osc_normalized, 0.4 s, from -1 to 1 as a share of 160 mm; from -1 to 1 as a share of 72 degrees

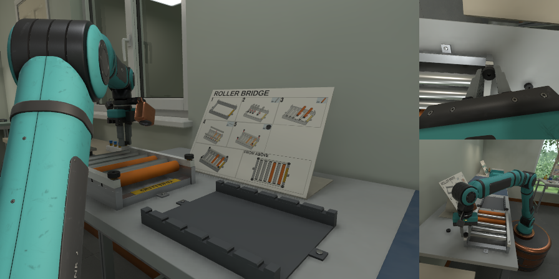R 787 457 79, 0 0 -100, 100 -3 0, 24. Camera 14 -207 248, 91 39 -16, 39 -92 -1

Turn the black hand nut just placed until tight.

[-0.001, 0.001, 0.005, -0.001, -0.001, 0.131, 0.99]
